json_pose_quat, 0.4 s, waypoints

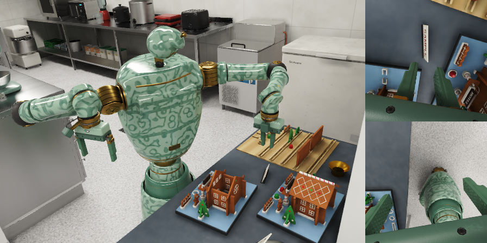R 361 -361 322, 0 0 -100, -76 -65 0, 110. L 457 294 178, -1 0 -100, 91 41 -1, 26. Base. Camera 1267 -449 871, -81 37 -47, 45 89 -9
{"right": {"position": [0.361, -0.361, 0.322], "rotation": [0.000, -0.908, 0.418, 0.000], "gripper": 0.110}, "left": {"position": [0.457, 0.294, 0.178], "rotation": [0.003, -0.541, -0.841, 0.003], "gripper": 0.026}, "base": [0.000, 0.000, 0.000]}

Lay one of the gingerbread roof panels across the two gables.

{"right": {"position": [0.360, -0.361, 0.322], "rotation": [-0.001, -0.908, 0.418, -0.001]}, "left": {"position": [0.453, 0.441, 0.157], "rotation": [0.005, -0.559, -0.829, 0.000]}}
